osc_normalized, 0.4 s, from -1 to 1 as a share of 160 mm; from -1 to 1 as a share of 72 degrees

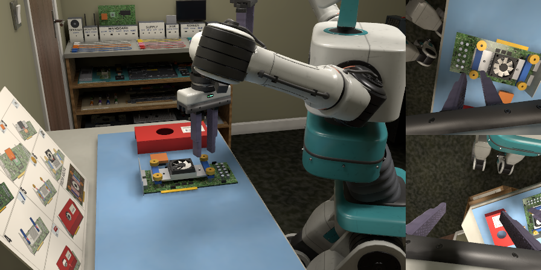R 339 -155 1126, 0 0 -100, 0 100 0, 128. L 381 145 921, 0 0 -100, 64 77 0, 32. Base. Camera 137 1061 1393, 24 -88 -41, -97 -26 0

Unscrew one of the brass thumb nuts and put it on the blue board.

[0.000, 0.000, 0.000, 0.000, 0.000, 0.000, -1.00, 0.008, 0.007, -0.070, 0.000, 0.000, 0.000, 0.50, 0.000, 0.000, 0.000]
